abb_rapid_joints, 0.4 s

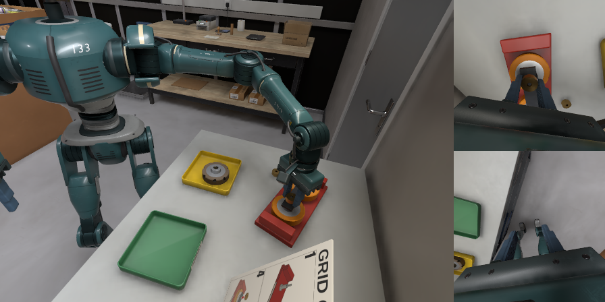R joints 115 25 -113 98 -69 77 -115, 453 -88 206, 0 -1 -100, 0 -100 1, 51. L joints 92 68 -106 62 -83 78 -80, 473 567 91, 0 1 -100, -96 -29 0, 30. Torso joints 435. Base. Camera 837 263 583, -76 22 -61, 25 97 4
T_ROB_R: MoveAbsJ [115.5,25.4,-112.9,98.0,-68.6,76.8,-114.6], vmax, fine, tool0;
T_ROB_R: g_MoveTo 50.5;
T_ROB_L: MoveAbsJ [91.9,67.9,-106.0,61.6,-82.9,77.9,-80.1], vmax, fine, tool0;
T_ROB_L: g_MoveTo 30.3;
Set_torso [435.2];
Set_base [0.0,0.0,0.0];

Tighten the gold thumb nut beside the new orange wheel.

T_ROB_R: MoveAbsJ [115.4,25.4,-112.7,97.9,-68.6,77.0,-114.7], vmax, fine, tool0;
T_ROB_L: MoveAbsJ [92.6,67.3,-107.2,61.2,-82.5,77.9,-130.4], vmax, fine, tool0;
T_ROB_L: g_MoveTo 0.3;
Set_torso [434.1];
Set_base [0.0,-0.2,0.0];
